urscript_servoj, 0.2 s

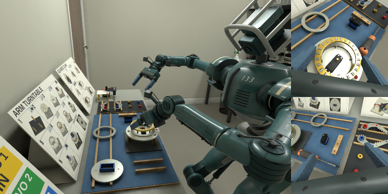R joints 90 86 -82 118 -89 47 4, 491 -319 165, 66 37 -65, 49 -87 0, 110. L joints 79 37 -79 104 -103 49 8, 523 -1 105, 37 -64 -67, -87 -50 0, 103. Torso joints 285. Base. Camera 650 693 495, -17 -92 -36, -98 17 3
servoj([1.5647, 1.5066, -1.4274, 2.0608, -1.5548, 0.8269, 0.0641]) # right
rq_move(0) # right
servoj([1.3806, 0.6390, -1.3810, 1.8119, -1.8017, 0.8472, 0.1330]) # left
rq_move(16) # left
set_torso([0.285])
set_base([0.000, 0.000, 0.0000])

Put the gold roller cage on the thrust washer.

servoj([1.3729, 0.6461, -1.3827, 1.8159, -1.8066, 0.8405, 0.1297]) # left
rq_move(38) # left
